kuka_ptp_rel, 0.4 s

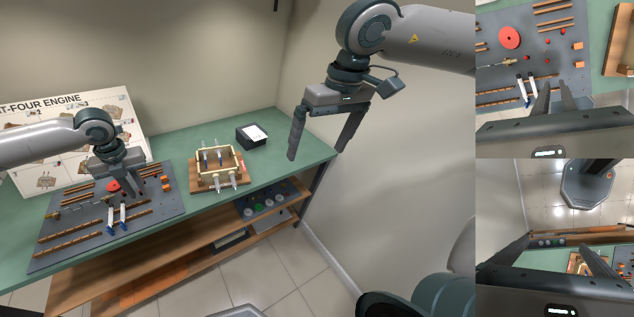R joints 120 60 -95 128 -65 97 -111, 431 -296 273, 0 0 -100, 0 100 0, 128. L joints 89 45 -91 113 88 -88 -102, 557 220 86, 1 0 -100, 18 -98 1, 23. Torso joints 645. Base. Head -13 43. Camera 136 -19 575, 71 -17 -69, -23 -97 0

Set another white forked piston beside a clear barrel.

R: PTP_REL {A1 -0.05, A2 -0.01, A3 -0.03, A4 -0.08, A5 -0.05, A6 -0.01, A7 -0.08}
L: PTP_REL {A1 -1.65, A2 7.00, A3 -0.04, A4 3.97, A5 -1.48, A6 0.87, A7 -1.74}
